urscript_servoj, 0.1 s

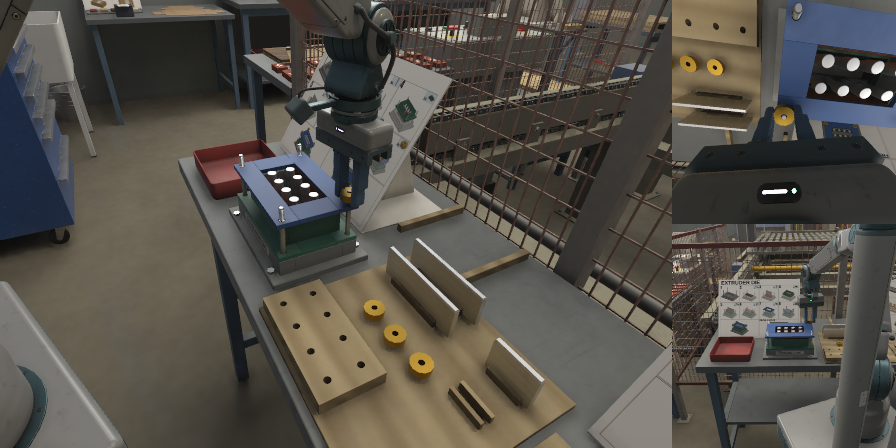R joints 34 30 33 98 -19 57 16, 566 -86 117, 0 0 -100, 17 98 0, 27. Torso joints 504. Base. Camera 143 -404 427, 64 51 -57, 64 -76 3
servoj([0.5907, 0.5256, 0.5713, 1.7108, -0.3307, 1.0027, 0.2731])
rq_move(193)
set_torso([0.504])
set_base([0.000, 0.000, 0.0000])

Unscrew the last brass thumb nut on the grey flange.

servoj([0.6782, 0.5614, 0.7041, 1.7040, -0.4173, 1.0382, -0.2071])
rq_move(213)
set_base([0.000, 0.000, 0.0001])
